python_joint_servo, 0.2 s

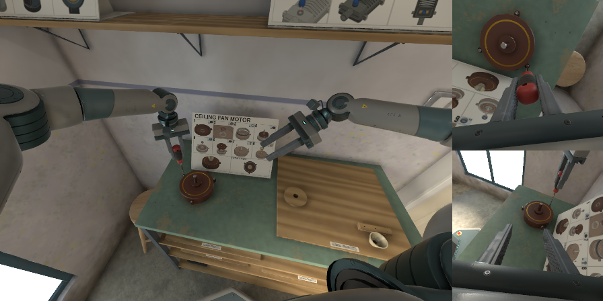R joints 86 80 -96 113 -48 51 -66, 511 -297 1150, 13 77 -62, 99 -17 0, 60. L joints 97 9 -115 72 -76 71 61, 692 22 1045, 0 1 -100, -4 100 1, 33. Torso joints 859. Base. Camera 133 -27 1587, 68 -21 -70, -29 -96 0
right.servo_j([1.508, 1.388, -1.673, 1.979, -0.836, 0.890, -1.159])
right.gripper.move(0.060)
left.servo_j([1.690, 0.161, -1.998, 1.257, -1.325, 1.231, 1.071])
left.gripper.move(0.033)
torso.move(0.859)
base.move(0.000, 0.000, 0.000)

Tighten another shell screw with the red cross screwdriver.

right.servo_j([1.508, 1.387, -1.673, 1.977, -0.835, 0.891, -1.160])
left.servo_j([1.658, 0.175, -1.952, 1.255, -1.368, 1.253, 0.437])
left.gripper.move(0.023)
